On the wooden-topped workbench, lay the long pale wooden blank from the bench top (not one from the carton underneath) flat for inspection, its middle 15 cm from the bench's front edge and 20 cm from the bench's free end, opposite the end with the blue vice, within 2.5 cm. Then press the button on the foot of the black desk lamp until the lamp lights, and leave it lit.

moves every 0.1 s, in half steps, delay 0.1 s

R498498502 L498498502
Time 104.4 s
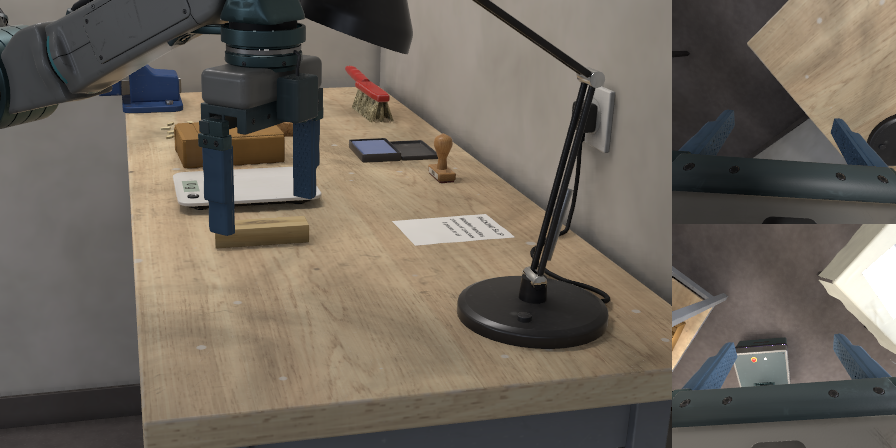C519 R419563351500600500445500417110e348541397 L485563451500600500555500583110e414541498

L495496505498502498500
L490496510497506493500
R498496502 L483496521498512489500
L479500532497518485500
L476504546498526479500
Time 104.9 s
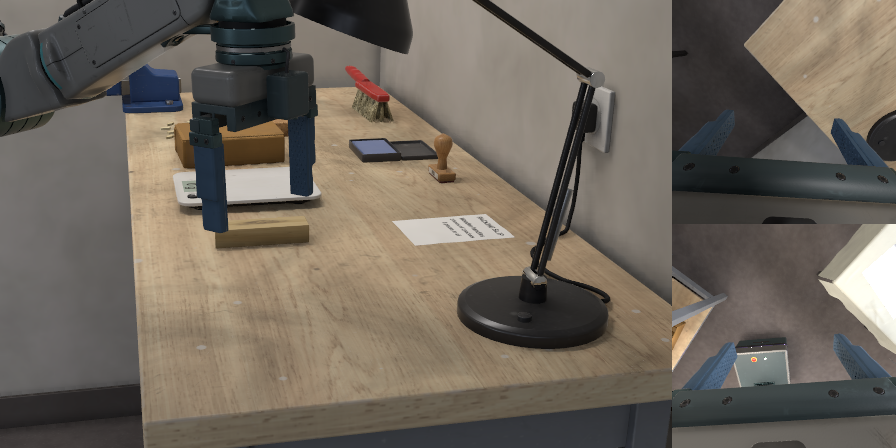C519 R419563351500600500445500417110e348541397 L483563453505600499560498580110e411546500

L474508558497530475500
L472510568499534473500
L470512575501536474500
L469512581505538475500
L468512585507540475500
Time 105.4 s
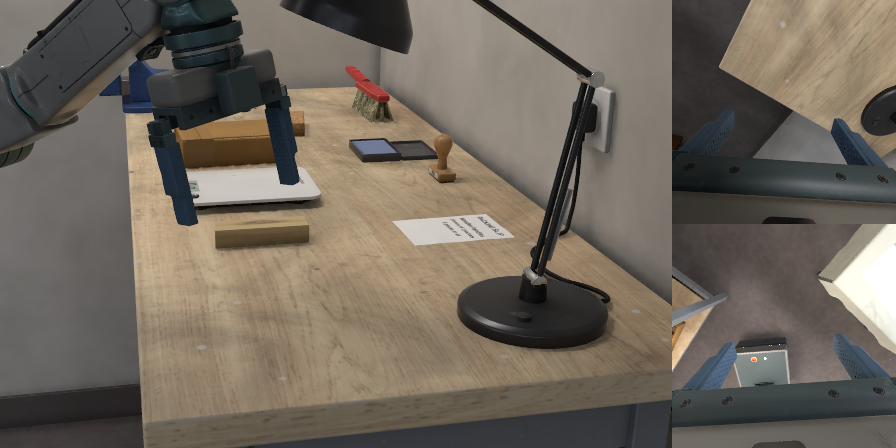C519 R418562351500600500445500417110e348541397 L477565467523597495576485563110e400560513

L468512587511540476500
L467512587513540478500
L469514588514540481500
L472514586516540483500
L474516585517540487500
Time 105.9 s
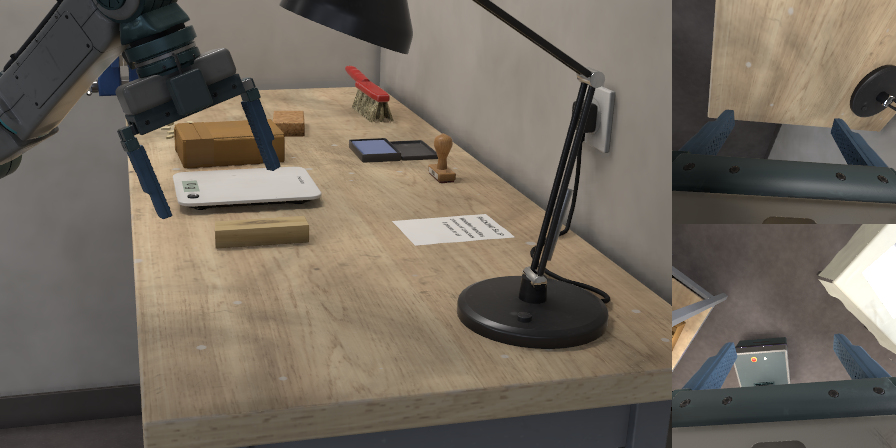C519 R418562351500600500445500417110e348541397 L471568486537593494587467536110e391569533

L477516581519540490500
L479518579520542492500
L483520580522542492500
L486522579522542494500
L490524580521540498470
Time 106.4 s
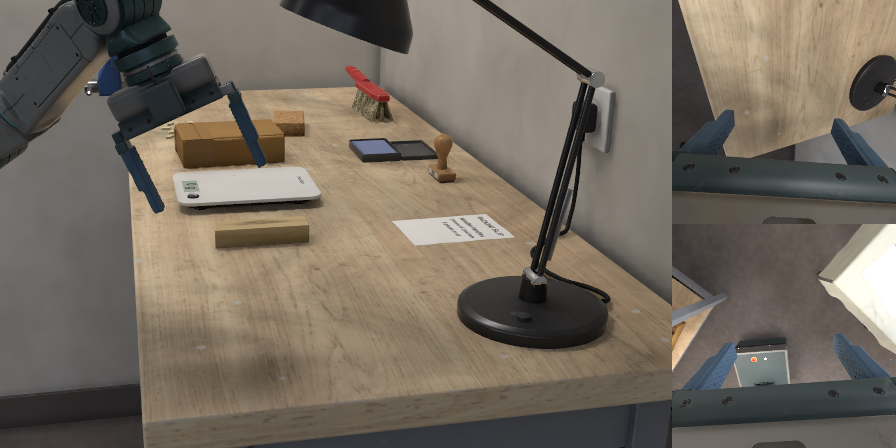C519 R419562351500600500445500417110e348541397 L467573503541591496591459502110e387570557

L493524580522540501500
L495524583522540503500
L499522585523540505500
L502522588523540505500
L504518591523540505500
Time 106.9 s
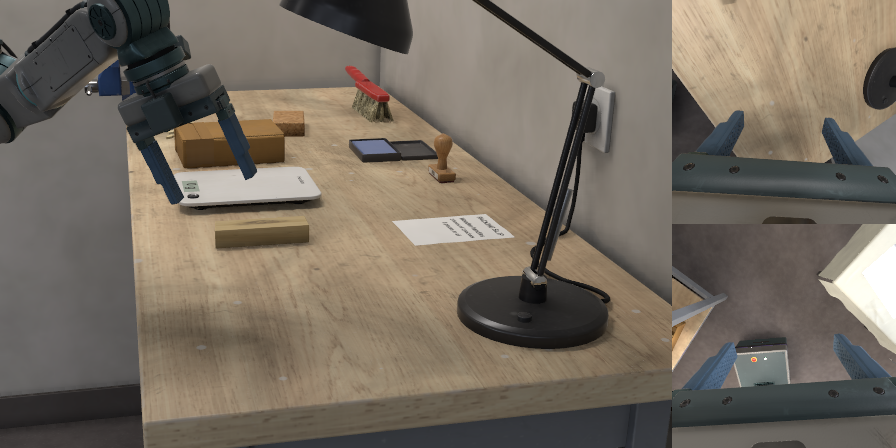C519 R419562351500600500445500417110e348541397 L467579521539592499587463469080e388562582

L507516591523540507500
L508510589523540507500
L509506586523540505500
L506502579522540503500
L504500570520542500500
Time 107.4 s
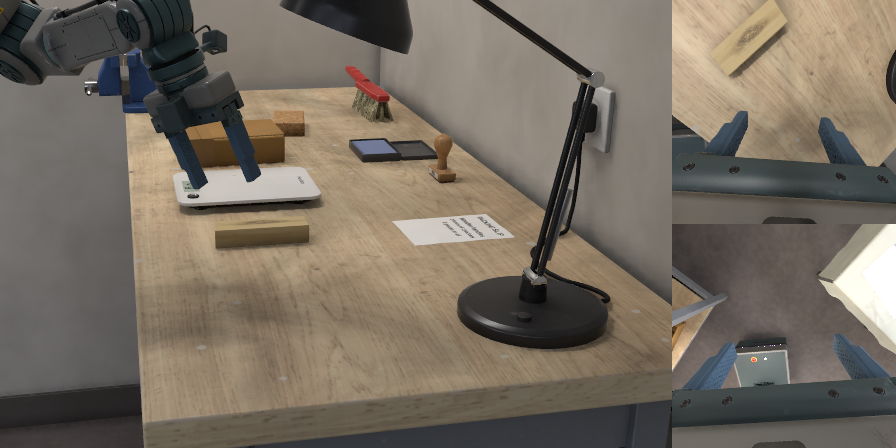C519 R419562351500600500445500417110e348541397 L469582539536593504575474439080e390545605

L502498560521542498500
L498498551521542496500
L495498544519542496500
L494500540519542496500
L494504538519542496500
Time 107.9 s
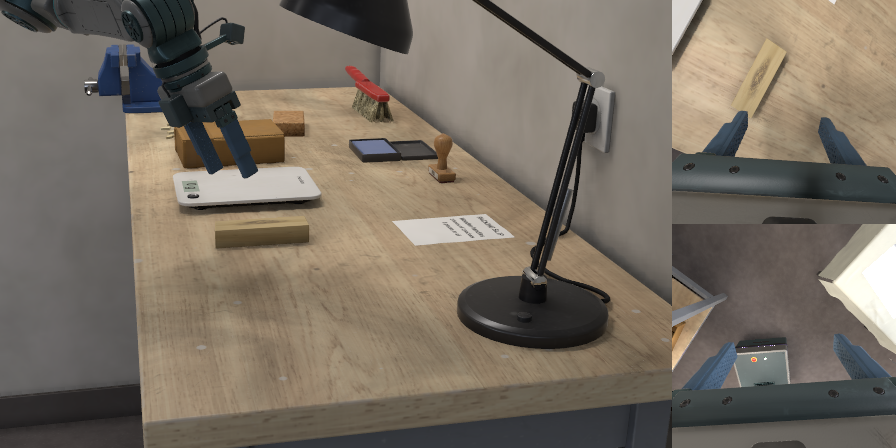C519 R419562351500600500445500417110e348541397 L469582550539592506551484415080e391529618

L494506538521542496500
L496508538521540496500
L498508540519534496500
L500508537517528497500
L502506531513520499500
